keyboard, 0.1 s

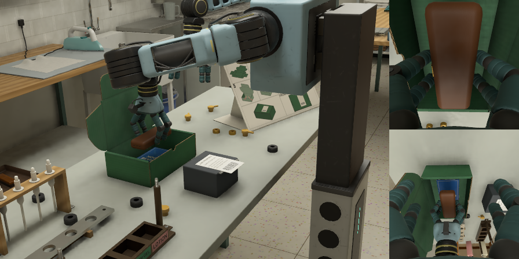R -33 420 1564, -11 97 -20, 85 -1 -53, 101, tips 19 -59 131, 19 58 131, -19 59 131, -19 -58 132. L -153 562 1412, 0 100 -1, -86 0 52, 49, tips 19 32 130, 19 -33 131, -19 -33 131, -19 32 131. Base. Camera 662, -1 36 93, 100 4 0

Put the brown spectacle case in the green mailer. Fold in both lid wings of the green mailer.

R> x1 L> f11 x15
